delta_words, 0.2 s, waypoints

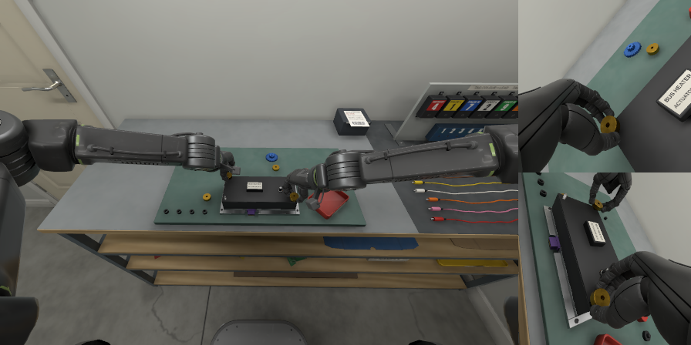R 101 470 320, 2 100 -1, -64 2 77, 19, tips 12 24 104, 20 55 105, 5 56 105, -8 34 49, -18 33 44. L -98 470 399, 0 100 -2, -19 -2 -98, 19, tips 13 -24 104, 20 -55 105, 5 -56 106, -8 -34 50, -18 -33 45. Base. Head 0 49. Camera 562, 0 75 66, 100 0 0

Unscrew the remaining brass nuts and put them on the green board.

R up 2 away 2 tipaway 1 ccw 40 tipleft 1 close 14t502514496i499493498m500493497r500501499l500501499 L up 1 tipaway 1 ccw 40 tipleft 1 close 14t501487496i499506498m499509497r500499498l500500500 B500500500 E495500
